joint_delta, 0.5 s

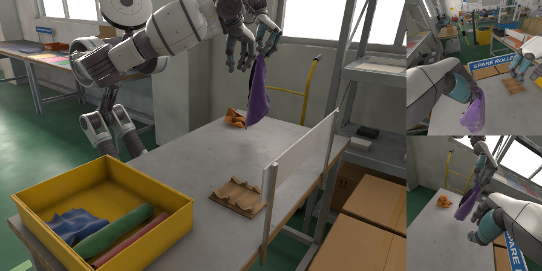R joints 129 27 -67 68 113 -89 -28, 809 -41 1243, -13 2 -99, 19 98 0, 28, tips 22 34 153, 30 83 154, 6 82 155. L joints 151 51 -98 97 97 -61 58, 803 161 1263, 0 -43 -90, -100 -1 1, 0, tips 20 -50 153, 29 -65 156, 6 -57 152. Torso joints 385. Base. Camera 1385 -961 1465, -56 71 -42, 78 62 1

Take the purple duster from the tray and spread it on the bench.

R478571486572495583673501t500500500i500500500m500501500 L509485495483492477485500t505470487i499524490m501505497 B500500500
